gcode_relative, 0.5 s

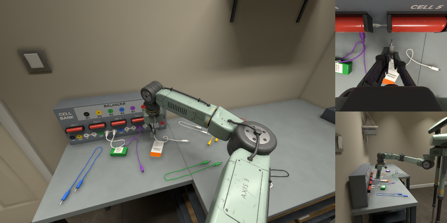R 751 241 57, 18 10 -98, 51 -86 0, 10. Base. Camera 242 24 519, 82 23 -53, 27 -96 0

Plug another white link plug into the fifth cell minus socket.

G91 G1 X25.9 Y13.6 Z0.2 A0.0 B-0.1 C2.1 S0.2
